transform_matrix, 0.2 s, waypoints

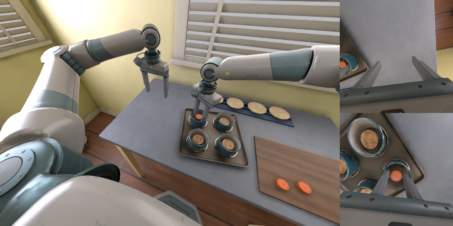R 551 78 49, 0 0 -100, 47 88 0, 45. L 544 329 127, 0 0 -100, 0 100 0, 103. Base. Camera 127 38 503, 61 31 -73, 45 -89 0
right matrix: -0.881 0.474 0.001 0.551 0.474 0.881 0.000 0.078 -0.001 0.000 -1.000 0.049; gripper: 0.045
left matrix: -1.000 -0.001 0.004 0.544 -0.001 1.000 -0.004 0.329 -0.004 -0.004 -1.000 0.127; gripper: 0.103
base: 0.000 0.000 0.000

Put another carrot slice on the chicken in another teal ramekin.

right matrix: -0.881 0.474 0.000 0.551 0.474 0.881 -0.001 0.078 -0.001 0.000 -1.000 0.055
